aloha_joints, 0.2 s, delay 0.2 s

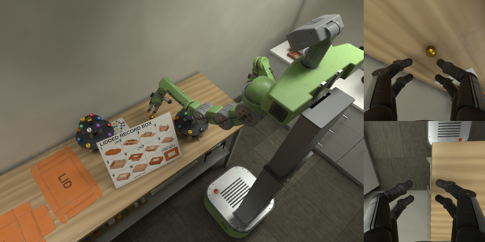R joints 13 -30 53 96 105 165 2, 373 -265 133, 0 0 -100, 0 100 0, 46, tips 18 -31 146, 18 31 147, -18 31 147, -18 -31 147. L joints 6 35 5 55 138 93 100, 692 322 81, 28 27 -92, -69 73 0, 48, tips 19 32 147, 18 -32 146, -18 -32 147, -18 32 146. Torso joints 773. Base. Camera -240 866 1324, 46 -40 -79, -62 -79 4
[0.107, 0.616, 0.094, 0.967, 2.415, 1.623, 1.748, 0.38, 0.019, 0.032, 0.147, 0.018, -0.032, 0.146, -0.018, -0.032, 0.147, -0.018, 0.032, 0.146, 0.229, -0.532, 0.924, 1.673, 1.834, 2.875, 0.033, 0.36, 0.018, -0.031, 0.146, 0.018, 0.031, 0.147, -0.018, 0.031, 0.147, -0.018, -0.031, 0.147, 0.773, 0.000, 0.000, 0.000]

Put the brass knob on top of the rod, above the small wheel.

[0.137, 0.573, 0.095, 1.001, 2.433, 1.583, 1.739, 0.38, 0.019, 0.031, 0.146, 0.018, -0.032, 0.146, -0.018, -0.032, 0.147, -0.018, 0.032, 0.146, 0.228, -0.529, 0.924, 1.670, 1.833, 2.875, 0.034, 0.37, 0.018, -0.031, 0.146, 0.018, 0.031, 0.147, -0.018, 0.031, 0.147, -0.018, -0.031, 0.147, 0.773, 0.000, 0.000, 0.000]
